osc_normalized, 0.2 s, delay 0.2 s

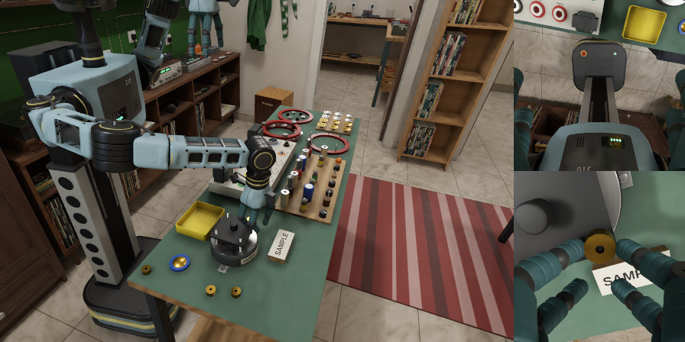R 600 -217 106, 0 0 -100, 46 89 0, 21, tips 19 -18 132, 19 20 131, -19 18 131, -19 -18 131. L 412 0 510, 0 0 -100, 0 -100 0, 112, tips 19 66 131, 19 -66 131, -19 -66 131, -19 66 131. Base. Camera 702 -811 680, -14 82 -56, 98 19 3

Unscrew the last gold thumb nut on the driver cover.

[0.000, 0.000, 0.000, 0.000, 0.000, 0.000, 0.95, 0.000, 0.011, -0.009, 0.000, -0.010, -0.011, 0.000, -0.009, 0.001, 0.000, 0.006, 0.001, 0.000, 0.000, 0.000, 0.000, 0.000, 0.000, -1.00, 0.000, 0.000, 0.000, 0.000, 0.000, 0.000, 0.000, 0.000, 0.000, 0.000, 0.000, 0.000, 0.000, 0.000, 0.000]
